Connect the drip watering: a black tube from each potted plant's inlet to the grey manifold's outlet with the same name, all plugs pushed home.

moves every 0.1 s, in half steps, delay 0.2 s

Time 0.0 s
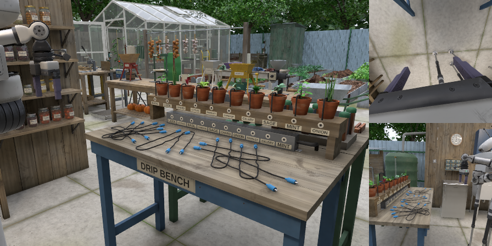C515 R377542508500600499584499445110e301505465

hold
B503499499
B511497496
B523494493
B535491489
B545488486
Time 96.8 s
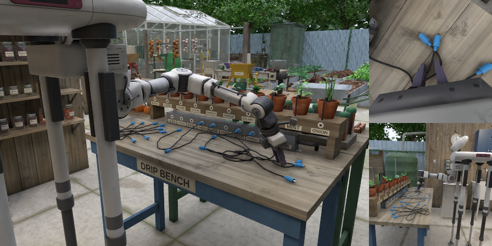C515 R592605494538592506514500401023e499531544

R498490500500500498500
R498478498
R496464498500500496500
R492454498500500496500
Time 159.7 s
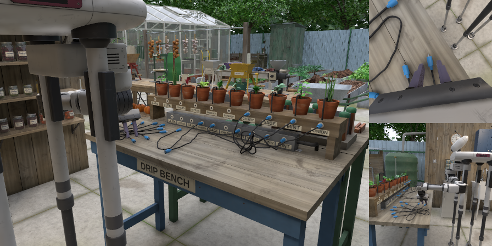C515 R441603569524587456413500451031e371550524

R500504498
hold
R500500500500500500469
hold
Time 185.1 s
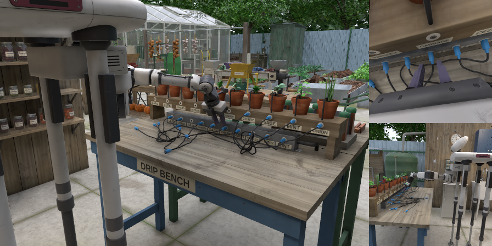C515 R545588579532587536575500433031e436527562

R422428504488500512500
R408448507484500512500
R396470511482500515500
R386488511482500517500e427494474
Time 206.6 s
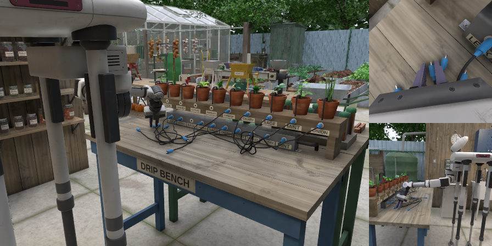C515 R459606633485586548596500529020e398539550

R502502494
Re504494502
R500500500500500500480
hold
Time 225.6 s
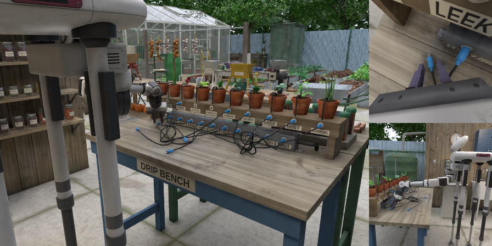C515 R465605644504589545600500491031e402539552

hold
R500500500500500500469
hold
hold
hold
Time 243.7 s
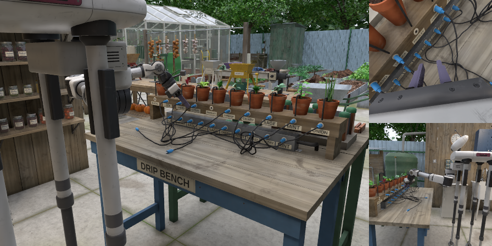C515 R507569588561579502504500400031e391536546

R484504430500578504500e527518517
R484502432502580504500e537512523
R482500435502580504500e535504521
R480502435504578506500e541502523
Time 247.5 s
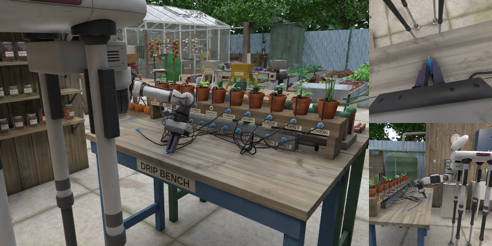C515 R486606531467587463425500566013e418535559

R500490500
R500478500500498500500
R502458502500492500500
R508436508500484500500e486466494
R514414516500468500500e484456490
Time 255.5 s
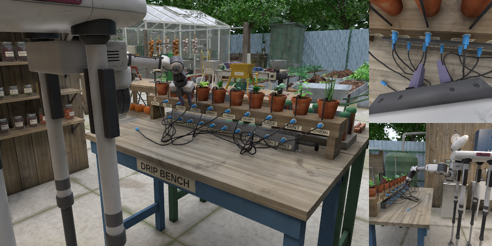C515 R502570599518587546593500464032e406509550

R365504528500450502500e437528466
R369512528500452502500e445520466
R375524526500454500500e455510465
R385546523502458500500e461518471
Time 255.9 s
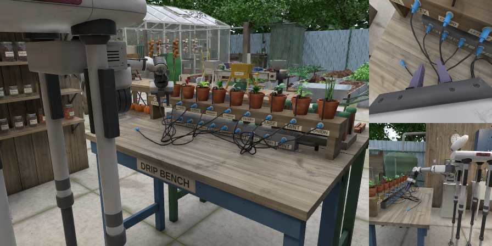C515 R473571605500587549600500500032e392511541

R399568519502462502500e467532481
R418584516500470502500e478536491
R436586514500476500500e484542496
R456566509500484500500e492532500
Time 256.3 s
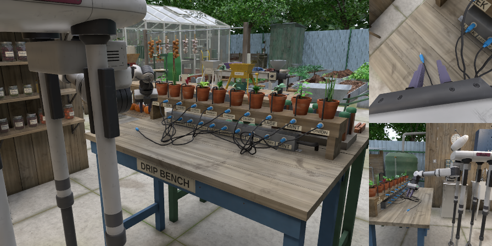C515 R449582610485587548595500530032e383516535

R474542505500490500500
R488518500
hold
R502500500
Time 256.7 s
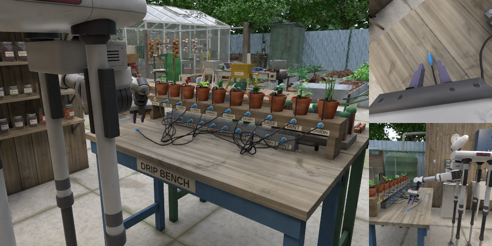C515 R441595612480587546592500540032e380523535

hold
hold
hold
R496512506
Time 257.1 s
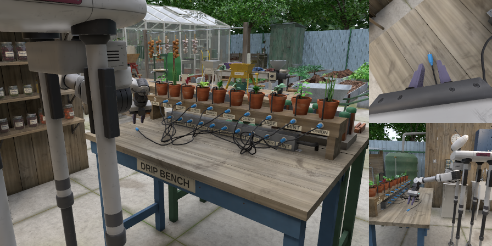C515 R441595612480587546592500540032e380523535

R494528512500498500500
R493542518
R493548518
R494540514
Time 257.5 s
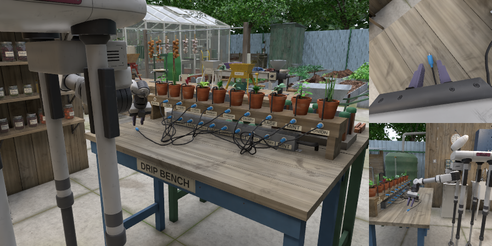C515 R440599613480587546591500540032e380525535

R496526508
R498512504
hold
hold
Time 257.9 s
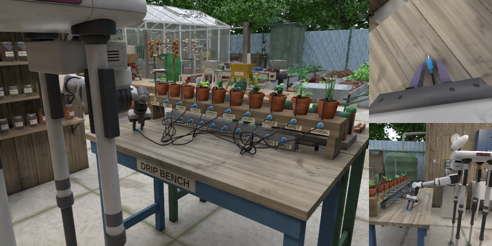C515 R439606616480587546591500541032e381531537

R500500500500500500469
hold
hold
hold
hold
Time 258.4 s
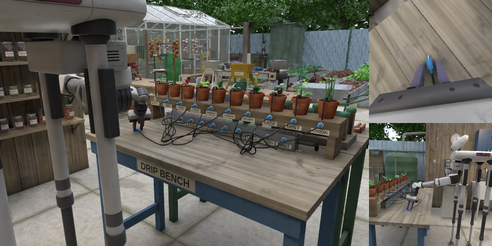C515 R439607616480587546591500540020e381531537

hold
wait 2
R500490500
R500476500
R500452504500502500500
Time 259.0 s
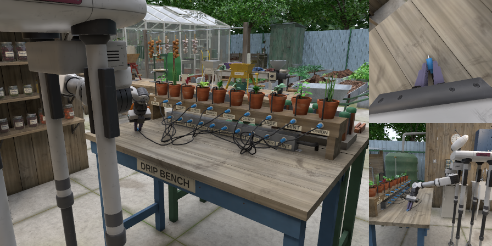C515 R439607616480587546591500541013e381531537

R502428510500506500500e498460492
R503404518500514500500e498448488
R503392526500522500500e498444484
R503394538500532500500
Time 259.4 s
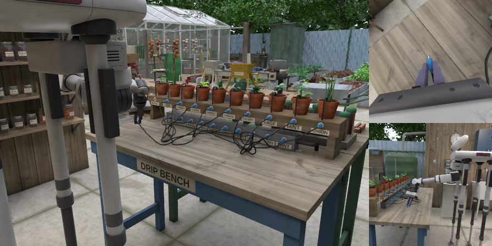C515 R439597617481587546592500539013e381526536

R506406552500544500500
R508436570500558500500
R509464584500568502500e511522518
R509486590500574502500e521538531
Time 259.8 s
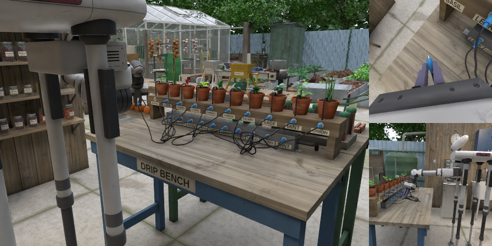C515 R440573627495587549599500511013e380517533

R509494590500576500500e535548545
R513504588500572500500e552552552
R517510584502564500500e570542560
R524518567502544500500
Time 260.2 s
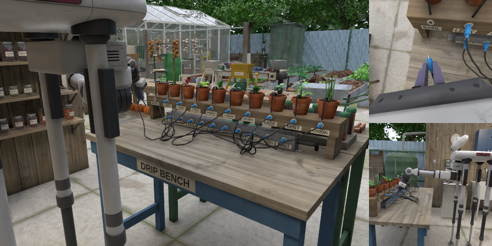C515 R442570644518587546593499464013e385525540

R528524553502524502500
R525522535502510502500
R517514522
R508506510
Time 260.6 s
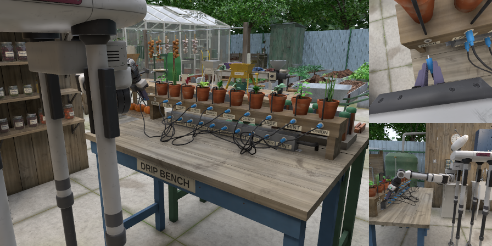C515 R448574660533587537575500434013e400532551

hold
hold
hold
hold
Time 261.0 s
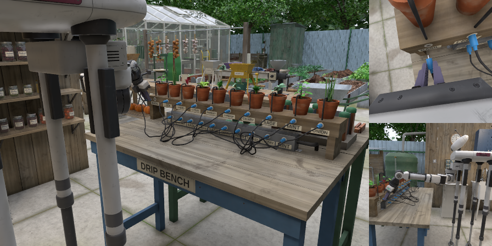C515 R449575662533586538575500434013e404533553

R508502506500502500500
R518502511
R522504515
R520502515
R516500516
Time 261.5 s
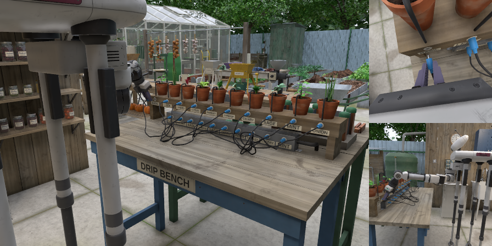C515 R451575663534586537574500433013e406533555

R514498516
R512500516
R512500514
R510500512502500500500
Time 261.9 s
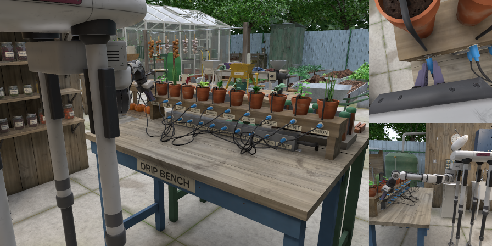C515 R455575666533587537574500433013e413533557

R510500512
hold
hold
R514500516
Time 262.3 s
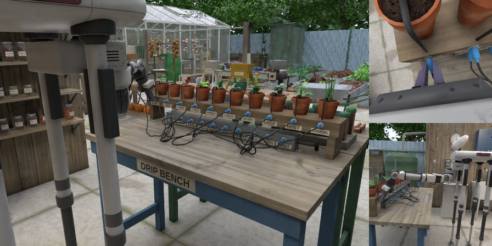C515 R455575667532588536574500433013e416533558

R519498519
R521498521
R521498521
hold
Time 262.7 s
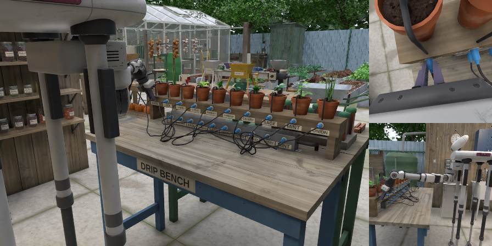C515 R456575667532588535574500433013e418533559

R521500521
R521500521
R519500519
R510500510
R502502500
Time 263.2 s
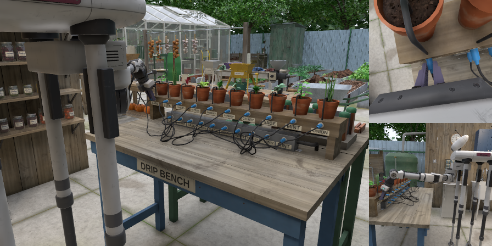C515 R456575668531589534574499433013e421532560

R500502498
hold
hold
R502500498500502498518
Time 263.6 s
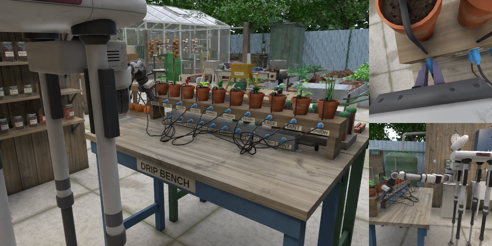C515 R456575667533587537574501433013e415533558

hold
hold
hold
hold
hold
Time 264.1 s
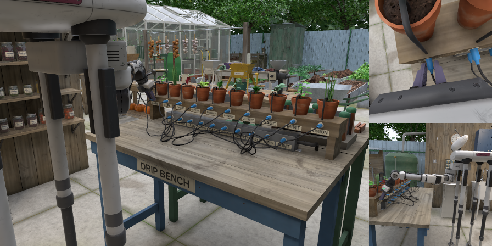C515 R456575667534587537574500433026e415534558

hold
hold
R496494496
R490486490
R481472477
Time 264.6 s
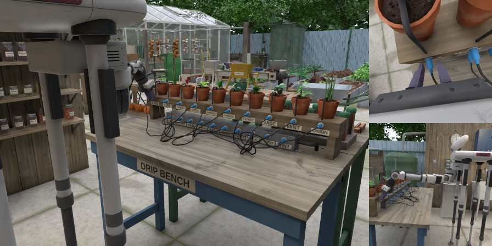C515 R456575667534586537574500433031e415534558

R475462461
R466460439e419478460
R462460421e406476447
R459464403e400480433
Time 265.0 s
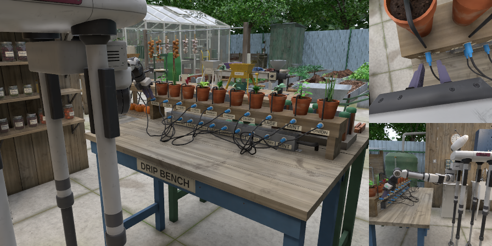C515 R452570662534586537574500433031e407532555

R459466393500500500500
R457466387
R457468387498500500500e419486414
R461472395e434482418
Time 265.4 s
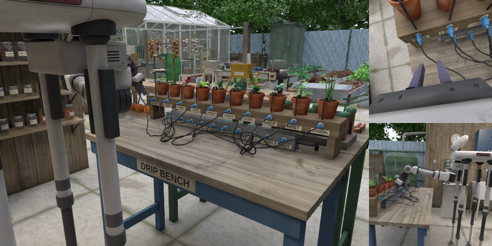C515 R443562643533586538574501433031e385528540

R465474407498500500500
R474480433
R485488458
R493496480
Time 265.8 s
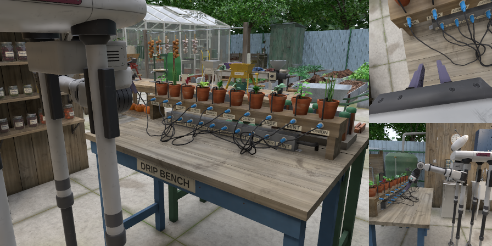C515 R435556620533586538575501434031e370525523

hold
hold
hold
hold
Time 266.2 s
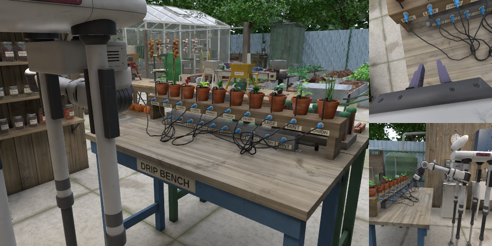C515 R433554615533587537575500433031e367525518

hold
hold
hold
hold
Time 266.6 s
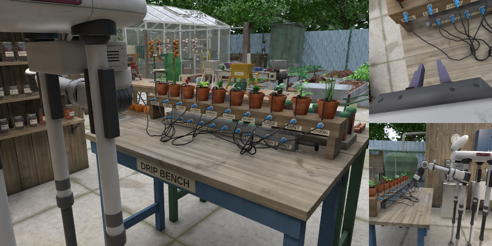C515 R433554615533587537575500433031e367525518

hold
hold
hold
hold
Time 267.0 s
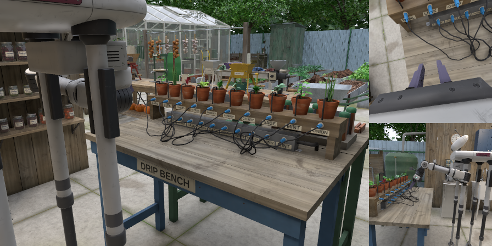C515 R433554615533587537574500433031e367525518

done
